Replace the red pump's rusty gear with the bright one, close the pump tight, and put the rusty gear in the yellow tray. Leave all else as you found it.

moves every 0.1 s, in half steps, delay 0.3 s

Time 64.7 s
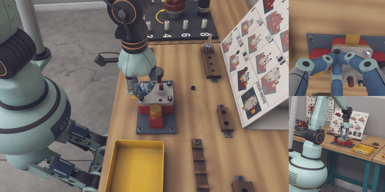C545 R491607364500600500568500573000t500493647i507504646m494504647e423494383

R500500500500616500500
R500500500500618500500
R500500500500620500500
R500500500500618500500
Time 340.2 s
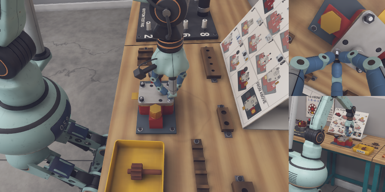C545 R512608363500600500491500600008t500488646i511506646m489506646e438500380

R500510500
R500510500
R500510500
R500506500
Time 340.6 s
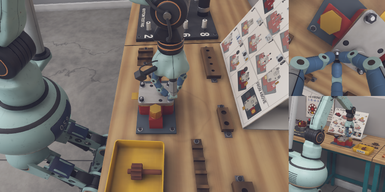C545 R512610363500600500491500600008t500488646i511506646m489506646e439501380

hold
hold
Rt500504498i495497497m505497497
Rt500499500i499500500m501500500
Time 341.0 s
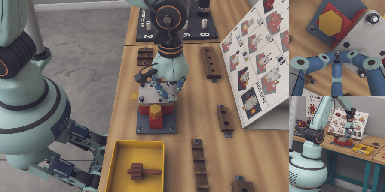C545 R512611363500600500491500600009t500488646i511506646m489507646e440501380

Rt500498500i502501500m498501500
Rt500497500i503502500m497501500
R500502500
hold
R500492500t500499500m499501500
R500476500t500498500i501500500
R500474500m499501500
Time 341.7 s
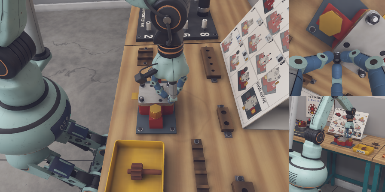C545 R512611363500600500491500600015t500485646i513508646m486508646e440501380

Ri501501500
R500498500
hold
hold
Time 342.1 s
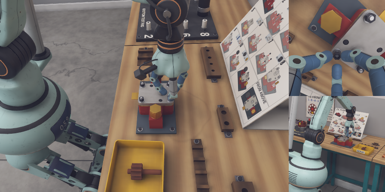C545 R512607363500600500491500600018t500483646i514508646m485509646e438500380

R500498500t500504500i497498500m504498500
R500496500
Ri497498500m504498500
Rt500504500i497498500m504497500
R501500502501500502500i497498500m504497500
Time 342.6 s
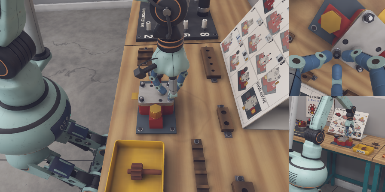C545 R512607363500600500491500600014t500486646i513508646m487508647e438500380

Rt500504500i496498500m504497500
R500506500t500504500i496498500m505498500
R499514498500508500500t500504501i496498500m505498500
R500522500500548500500t500504501i496498501m504498500
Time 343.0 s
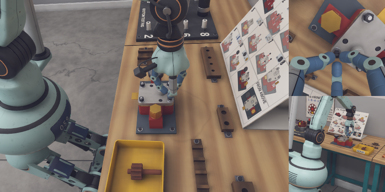C545 R512607363500600500491500600006t500489646i510506646m491505647e438500380

R502526499500592500500t500504500i496497500
R499524498501612502500t500505498i494497497m505496498
R497524500503616503500t500509495i488494493m510493495
R497524500503618503500t500513493i484491489m515491491
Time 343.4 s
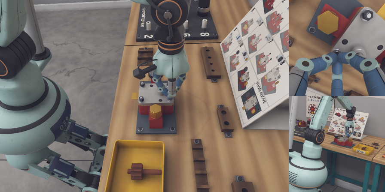C545 R512609363501600500515500599000t500492648i508505648m495504646e439501380

R497524500503618503500i484491490m515491491
R497522500503616503500t500512493
R497522500501616504500i484491490
R498522501501616504500
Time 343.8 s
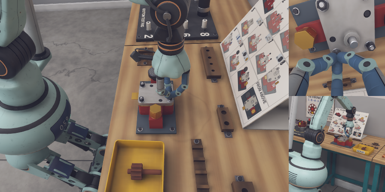C545 R512609363501600500586499552000t500493647i507504647m496503646e439501380

R498522501503614503500
R497522503501616502500
R497522503501616502500
R500522503503614503500
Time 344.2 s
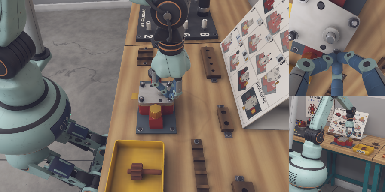C545 R512609363501600500595499468000t500493647i507504647m496503646e440501380

R500522503503618503500
R500522503501618502500
R500522503501618502500
R501522502501614502500
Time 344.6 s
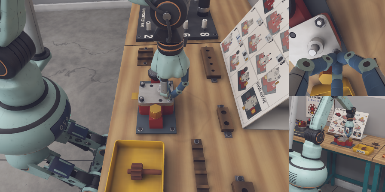C545 R512609363500600500526500403000t500493647i507504647m496503646e440501380

R501522502501616502500
R501522502501616502500
R503522500501616502500
R503522500501616502500
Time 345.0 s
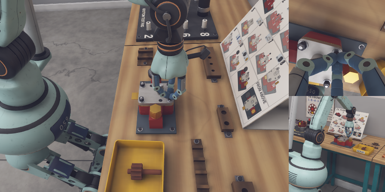C545 R511609363500600500451500413000t500493647i507503647m496503646e439501380

R503520500501606502500
R503502500501568502500
R500486500500526500500
R500484500
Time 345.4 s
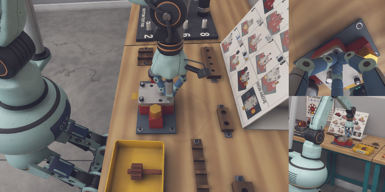C545 R512609363500600500401500489000t500493647i507503647m496503646e440501380

hold
hold
hold
R500500500500450500500
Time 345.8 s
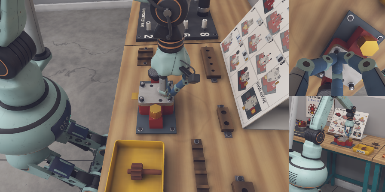C545 R512607363500600500400500500000t500493647i507503647m496503647e438500380

R500500500500400500500
R500500500500384500500
R500500500499382498500t500506497i493496496m507496496
R500500500499384498500t500504498i495498497m505497498
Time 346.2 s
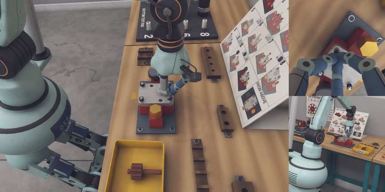C545 R512607363500600500403500475000t500493647i507503647m496503647e438500380

R500500500500382500500t500503498
R500502500500382500500i495497497m505497497
R500502500500382500500
R500500500499384498500m505498497
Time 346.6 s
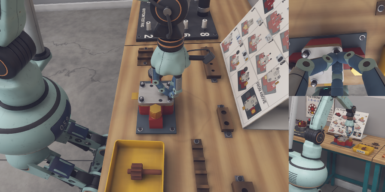C545 R512607363500600500459500409000t500492647i508503647m495504647e438500380

R500500500500380497500
R500500500500382500500
R500500500500384500500
R500500500500384500500
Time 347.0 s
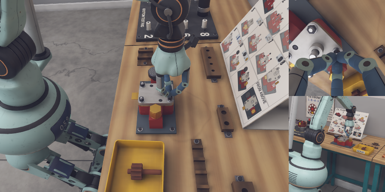C545 R512607363500600500556500417000t500492647i508503647m495504647e438500380

R500500500499380498500
R500500500499380498500
R500500500500380500500i495498497
R500500500500382500500
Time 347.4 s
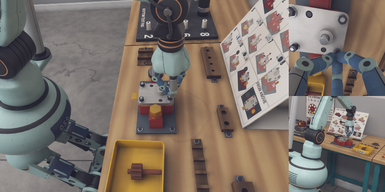C545 R512607363500600500598500480000t500492647i508503647m495504647e438500380

R500500500499382498500
R500500500499384498500
R500500500499380498500m504498497
R500500500500380500500
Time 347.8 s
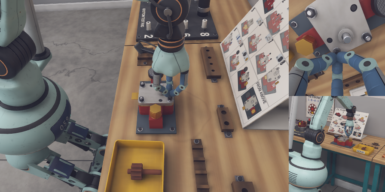C545 R512607363500600501576500565000t500492647i508503647m495504647e438500380

R500500500500382500500
R500500500499380498500t500503498i496497497
R500502500499380498500
R500508500499384498500
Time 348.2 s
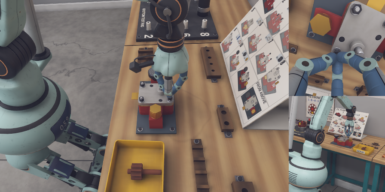C545 R512607363500600501486499599000t500492647i508503647m495504646e438500380

R500514500500398500500
R500520500500480500500
R500524500500572500500
R500522500500610500500
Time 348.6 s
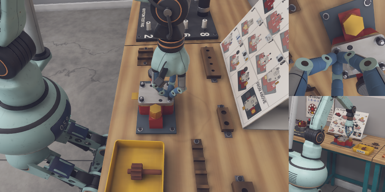C545 R512608363500600500421500561000t500492646i508503646m495504646e439501380

R500520500501620502500t500507497i490496496m507495497
R500520500501622502500t500511494i485494492m512492493
R500520500501620502500t500512494i484494492m513491493
R500520500503618503500
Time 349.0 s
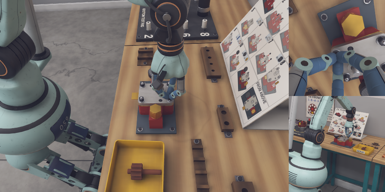C545 R512610363501600500458500591000t500492646i509502646m497504644e440501380

R500520500503622503500
R500520500501622502500
R500520500500622503500t500511495i484494491
R500520500501622502500i483494491m511491493
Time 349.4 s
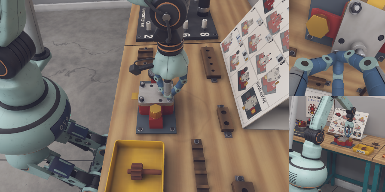C545 R512610363501600501544499590000t500493646i509501646m498504645e440501380

R500520500501622502500
R500520500501620502500
R500520500501622502500
R500520500501620502500
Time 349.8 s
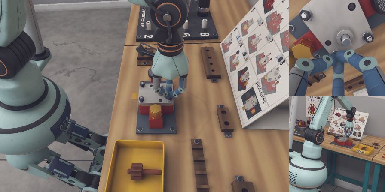C545 R512610363501600500598499520000t500494646i510501646m500504644e440501380

R500520500503620503500
R500520500503620503500
R500520500500620503500
R500520500500622503500
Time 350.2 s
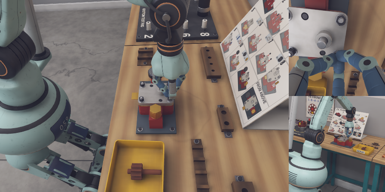C545 R512610363501600500577500436000t500494646i510501647m500504644e440501380

R500520500501622502500
R500520500501622502500
R500520500501620502500
R500520500503620503500
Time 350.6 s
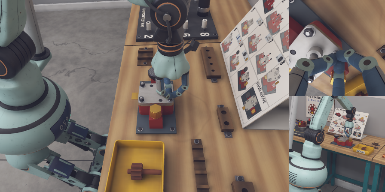C545 R512610363501600500498500400000t500494646i510500647m500504644e440501380

R500520500503618503500
R500520500501622504500
R500518500500612503500m510490493
R499500498501572502500
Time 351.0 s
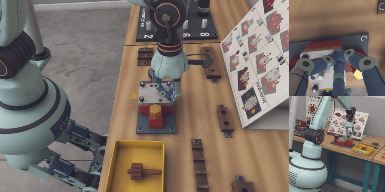C545 R512610363501600501414501449000t500494646i510500647m500504644e440501380

R499484498501528502500
R500484500t500512494
hold
R500498500
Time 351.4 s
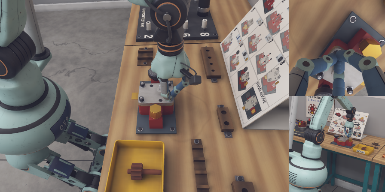C545 R512609363500600500400500499000t500493647i510500647m500504645e439500380

hold
R500500500500492500500
R500500500500450500500
R500500500500406500500t500509495i485497493m508491494
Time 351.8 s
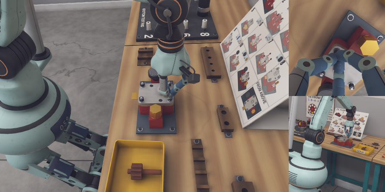C545 R512607363500600500400500500000t500494647i510500647m500505645e438500380

R500500500499386498500t500503498i492500497m501496499
R500500500499382498500
R500500500499380498500i492500497
R500502500500382500500
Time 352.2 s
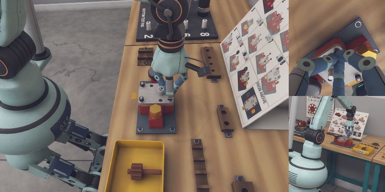C545 R512607363500600500416500445000t500493647i510501647m499505646e438500380

R500500500500384500500i493500497
R500500500500384500500m501496498
R500500500499380498500t500504498i493499497
R500500500500380497500
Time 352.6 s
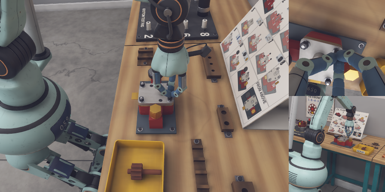C545 R512607363500600500491500400000t500492647i510501648m498505646e439500380

R500500500500380500500
R500500500500382500500
R500500500500380500500
R500500500499382498500
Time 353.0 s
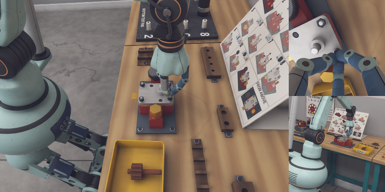C545 R512607363500600500572500431000t500492647i510501647m498505646e438500380

R500502500499384498500
R500500500500382500500
R500500500500380500500
R500500500499382498500
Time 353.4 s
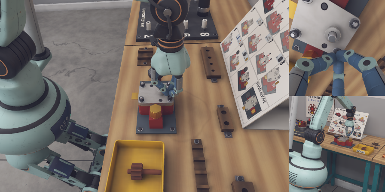C545 R512607363500600500597500525000t500492647i510501647m498505646e438500380

R500500500499382498500
R500500500499382498500i494499497
R500500500500382500500t500503498m501496498
R500500500500384500500
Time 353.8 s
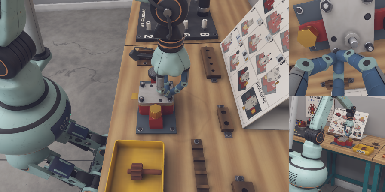C545 R512607363500600500550500586000t500492647i510501647m498505646e438500380

R500500500499382498500
R500502500499380498500
R500508500499382498500
R500514500500400500500
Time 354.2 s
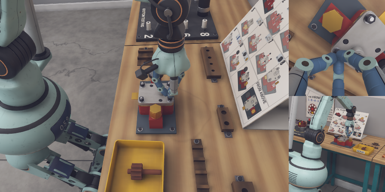C545 R512607363500600500464500593000t500492647i510501647m498505645e438500380

R500520500500484500500
R502524499500572500500
R500522500500610500500t500505497i491498496m503494498
R500520500501620502500t500509495i486496493m507492495
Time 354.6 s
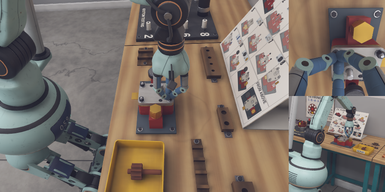C545 R512610363500600500419500559000t500492646i510501647m498505645e440501380

R500520500503620503500t500512494i483495491m510490493
R500520500501620502500
R498520501501622502500t500511495
R500520503501624502500i482496491
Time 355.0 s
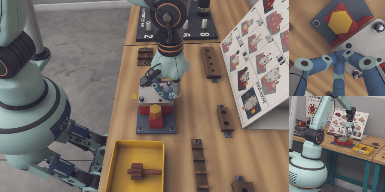C545 R512610363500600500491500600000t500493645i510499646m500505644e440501380

R501520502503620503500m510489493
R501518502501618502500t500510495m509490494
R501518502501622502500i482496491
R501518502501622502500
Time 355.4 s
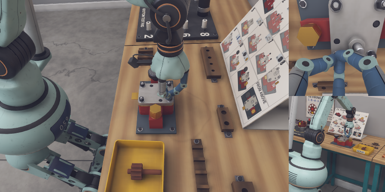C545 R512610363500600500572500569000t500495645i510499646m502504643e440501380

R503518500501622502500
R503518500501620502500
R503518500500620500500
R503518500500622500500
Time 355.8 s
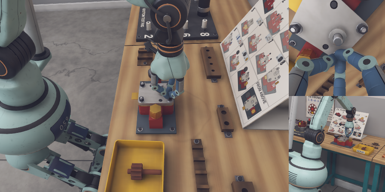C545 R511610363500600500599500487000t500495645i511498646m503505643e440501380

R502518499501622502500
R502518499501620502500
R502518499501620502500
R502518499501620502500
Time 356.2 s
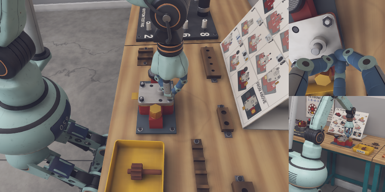C545 R512610364500600501551500414000t500495645i511498646m503505643e440501380

R500518497500622503500
R500518497500622503500
R500518497500622503500t500511495
R500518497500618503500
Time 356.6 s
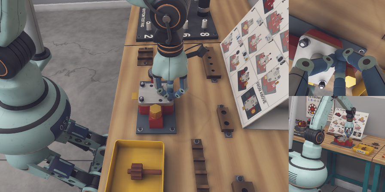C545 R512610364501600501465501406000t500495645i511498646m503505643e440501380

R499518498501618502500
R497516497501612502500
R497500497501572504500
R497484500500526503500
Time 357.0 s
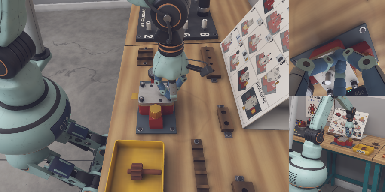C545 R512610364501600500405501468000t500495645i511498647m503505643e440501380

R497482500
Rm507489493
hold
hold
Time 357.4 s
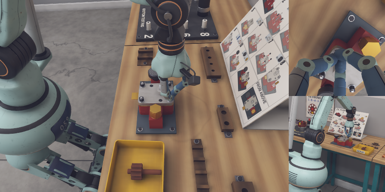C545 R512608363500600500400500500000t500495646i511498647m503505644e438500380

hold
R500500500500450500500
R500500500500400500500
R500500500500384500500t500504498i489501496m499493499
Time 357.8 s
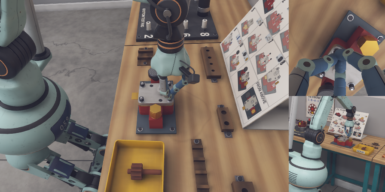C545 R512608363500600500400500501000t500495646i511498647m503505644e438500380

R500500500499382498500t500502499i491502498m497494500
R500500500499382498500
R500500500500380500500i491501497m498494499
R500500500500382500500t500503498
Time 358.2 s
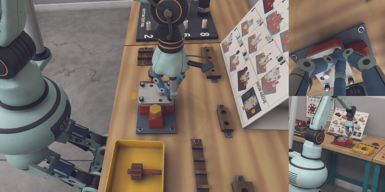C545 R512608363500600500431500428000t500494647i511499647m502506645e439500380

R500500500502382499500
R500500500500380497500t500503498
R500502500499382498500m499495499
R500500500499382498500
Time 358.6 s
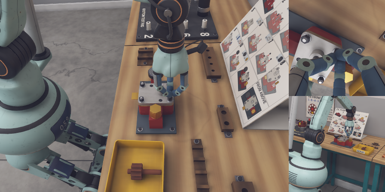C545 R512608363500600501514501401000t500493647i511499648m501505645e439500380

R502500499500382500500i492502497
R500500500500382500500
R500500500499384498500
R500500500499382498500t500502498
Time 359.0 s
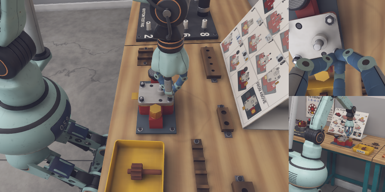C545 R512608363500600501587500450000t500493646i511499647m500506644e439500380

R500500500499380498500
R500500500500382500500i493502497
R500500500500384500500m499495500
R500502500499382498500
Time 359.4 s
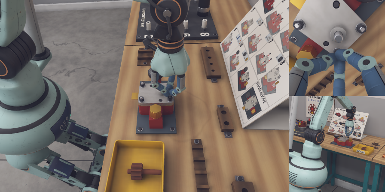C545 R512608363500600500593500537000t500493646i511499647m500505644e438500380

R500500500499380498500
R500500500499380498500
R500500500499384498500m499496499
R500500500499382498500
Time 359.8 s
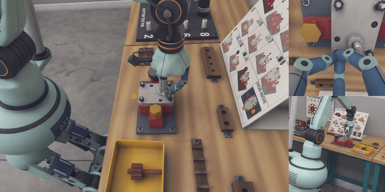C545 R512608363500600501530499596000t500492646i511499647m500505645e439500380

R500500500499382498500m498496499
R500508500500382500500
R500514500500400500500
R500522500500482500500
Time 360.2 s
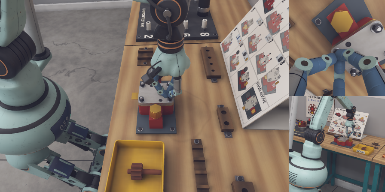C545 R512608363500600500443500582000t500492646i511499647m500505644e439500380

R500524500500570500500
R500520500500610500500t500504498i491501496m501494499
R498520501501618502500t500508496i485498493m506491496
R498518501503622503500t500510495i482496491m508490494
